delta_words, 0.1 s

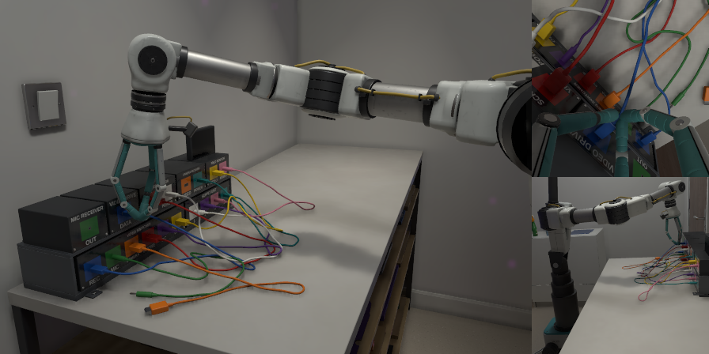R -243 271 777, -17 98 6, -10 5 -99, 0, tips 0 -9 199, 4 3 200, -3 4 199. Base. Camera 393, 0 25 97, 100 1 0

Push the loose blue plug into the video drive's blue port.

R left 7 down 1 away 5 tipleft 1 open 33t500521491i471482484m526482486 B500500500
